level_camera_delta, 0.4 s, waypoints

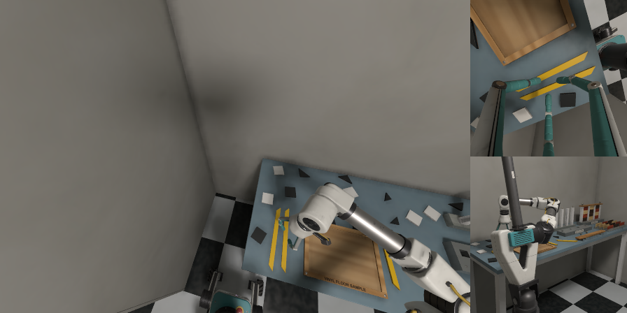R 222 767 127, 0 100 0, -94 0 -34, 39, tips 0 -26 199, 23 13 200, -23 13 200. Base. Camera 864, 0 83 56, 100 1 0

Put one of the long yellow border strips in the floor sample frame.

R499545500500547500501t500499500i500500500m500500500 B500500500
